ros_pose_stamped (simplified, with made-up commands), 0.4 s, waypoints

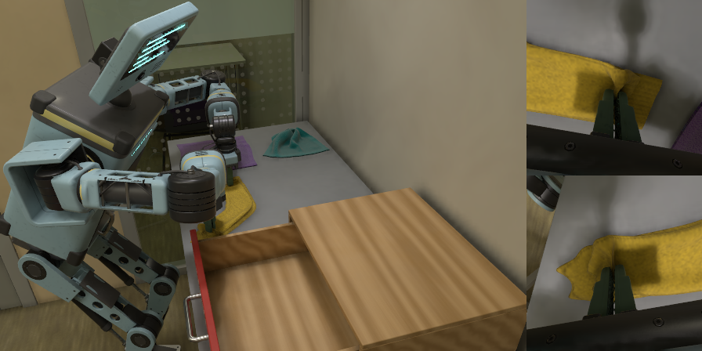R 348 -35 21, -1 0 -100, 51 86 0, 4. L 364 227 23, 0 0 -100, -40 92 0, 4. Base. Camera 637 -1071 793, -10 86 -50, 99 9 -5
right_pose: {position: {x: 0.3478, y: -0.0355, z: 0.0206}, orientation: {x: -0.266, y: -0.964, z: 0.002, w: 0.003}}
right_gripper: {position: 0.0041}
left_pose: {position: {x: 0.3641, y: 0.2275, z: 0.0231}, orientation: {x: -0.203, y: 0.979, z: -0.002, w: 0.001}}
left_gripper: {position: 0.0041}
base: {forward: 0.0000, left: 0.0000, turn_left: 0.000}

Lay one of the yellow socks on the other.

right_pose: {position: {x: 0.3478, y: -0.0355, z: 0.0204}, orientation: {x: -0.266, y: -0.964, z: 0.001, w: 0.003}}
right_gripper: {position: 0.0441}
left_gripper: {position: 0.0441}
base: {forward: -0.0002, left: 0.0000, turn_left: 0.000}
